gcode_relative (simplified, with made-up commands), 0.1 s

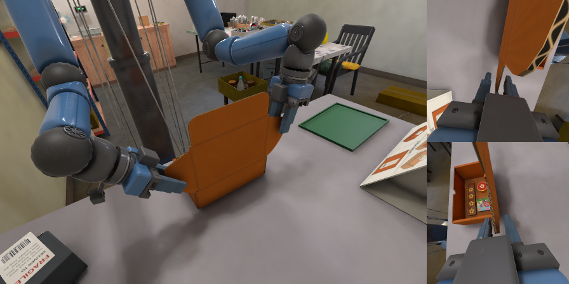R 559 -68 149, -1 67 -74, 100 1 0, 30. L 557 243 176, 0 -21 -98, -100 -1 0, 30. Base. Camera 884 -120 495, -71 34 -61, 49 87 -9

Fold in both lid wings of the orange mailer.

T1 G91 G1 X0.3 Y0.2 Z0.4 A0.0 B0.0 C0.0 S7.1
T2 G91 G1 X-0.2 Y0.7 Z0.7 A0.0 B0.0 C0.0 S6.3
